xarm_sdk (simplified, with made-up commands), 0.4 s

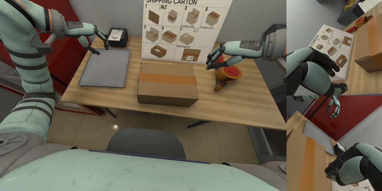R 381 -192 224, 12 23 -97, 45 86 26, 0, tips 12 38 103, 19 41 105, 4 40 104. L 432 197 227, 15 -22 -97, -56 79 -26, 25, tips 13 -20 104, 18 -58 105, 3 -58 105. Base. Camera 132 10 473, 44 5 -90, 9 -100 -1
right.set_servo_cartesian([380.9, -191.6, 224.4, 165.1, 0.3, 152.4])
right.set_gripper_position(0)
right.move_thumb(12.0, 37.8, 102.9)
right.move_index(18.6, 41.2, 105.0)
right.move_middle(4.1, 40.3, 104.4)
left.set_servo_cartesian([431.6, 197.4, 227.2, -164.9, -0.2, -144.8])
left.set_gripper_position(268)
left.move_thumb(12.8, -20.3, 104.3)
left.move_index(17.7, -58.3, 105.2)
left.move_middle(3.0, -58.3, 104.9)
base.move(0.0, 0.0, 0.0)

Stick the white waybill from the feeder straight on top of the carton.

right.set_servo_cartesian([382.0, -193.8, 223.7, 165.1, 0.3, 152.4])
right.set_gripper_position(3)
right.move_thumb(12.2, 36.4, 102.8)
right.move_index(18.3, 40.7, 105.2)
right.move_middle(3.3, 41.0, 105.4)
left.set_servo_cartesian([432.5, 195.0, 227.3, -165.0, -0.2, -144.8])
left.set_gripper_position(272)
left.move_thumb(12.8, -19.6, 104.8)
left.move_index(17.7, -58.6, 105.3)
left.move_middle(3.0, -58.4, 104.9)
base.move(-2.1, 32.5, -2.0)
